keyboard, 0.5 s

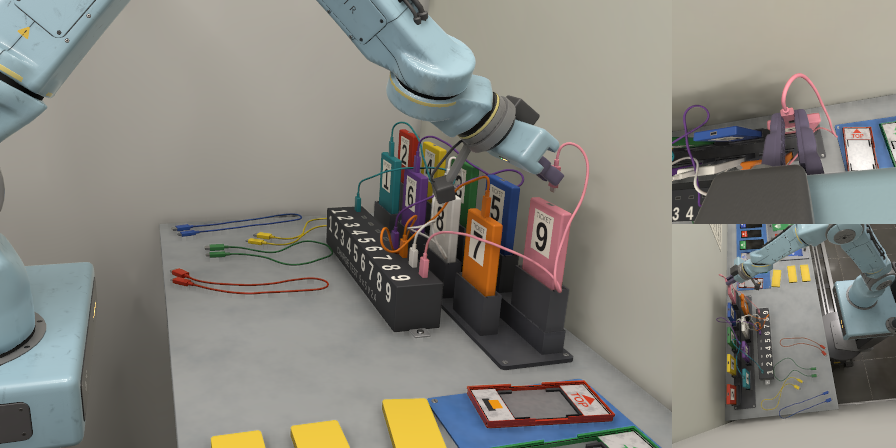R 255 187 799, 78 58 22, 27 0 -96, 11. Base. Camera 1212, 1 31 95, 100 -3 0

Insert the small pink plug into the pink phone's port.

> f1 x11
